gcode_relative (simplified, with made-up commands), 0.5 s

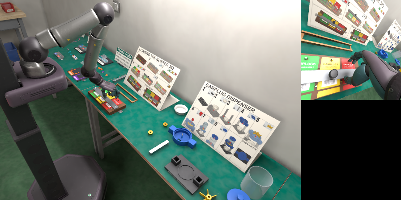R 408 -13 871, 0 1 -100, 86 -50 0, 52, tips 15 16 124, 23 83 126, 6 83 125, -10 40 66, -21 39 59. Base. Camera -114 -956 1683, 54 57 -62, 76 -65 5

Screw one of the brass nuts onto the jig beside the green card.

G91 G1 X11.8 Y-116.7 Z0.2 A0.0 B0.0 C30.3 S37.5
M100 (thumb) 0.0 3.0 0.0
M100 (index) 0.0 -6.0 0.1
M100 (middle) 0.0 -6.0 0.1
